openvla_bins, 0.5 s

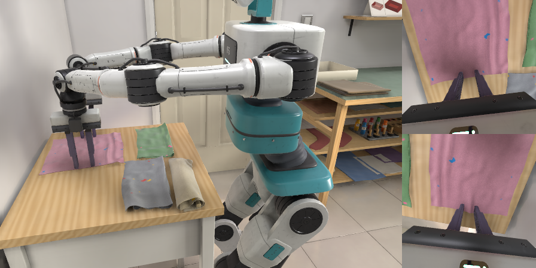R -423 -1 1103, -1 91 41, -96 11 -27, 31. L -360 89 907, -1 91 41, 96 -11 26, 35. Base. Camera 1270, 0 -91 -41

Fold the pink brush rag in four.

128 128 128 128 128 128 53 128 128 128 128 128 128 53 128 128 128
